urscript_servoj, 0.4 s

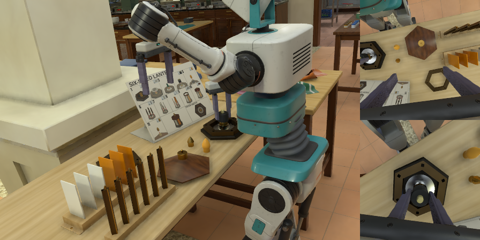R joints 90 36 -101 128 -96 81 -53, 321 -110 900, -1 1 -100, 58 81 0, 47. L joints -31 135 53 110 129 -87 51, 380 223 1141, 0 0 -100, 0 100 0, 128. Torso joints 384. Base. Camera -447 1132 1502, 59 -71 -38, -80 -59 -11
servoj([1.5785, 0.6317, -1.7664, 2.2270, -1.6780, 1.4103, -0.9205]) # right
rq_move(162) # right
servoj([-0.5421, 2.3620, 0.9309, 1.9256, 2.2552, -1.5226, 0.8953]) # left
rq_move(0) # left
set_torso([0.384])
set_base([0.000, 0.000, 0.0000])

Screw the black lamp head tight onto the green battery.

servoj([1.5500, 0.6305, -1.7432, 2.2199, -1.6887, 1.4357, -0.0458]) # right
rq_move(182) # right
servoj([-0.5447, 2.3604, 0.9287, 1.9296, 2.2518, -1.5181, 0.8968]) # left
set_torso([0.386])
set_base([0.000, 0.000, -0.0003])
